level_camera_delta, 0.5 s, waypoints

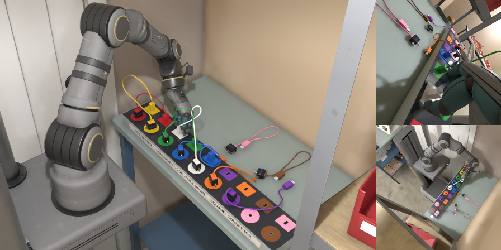R -11 922 1074, -13 99 -9, 49 -1 -87, 21, tips 13 16 104, 13 62 105, 5 36 64. Base. Camera 1838, 1 65 76, 100 -1 0

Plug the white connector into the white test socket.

R557457529496513513501t500500500i500500500m499500500 B500500500
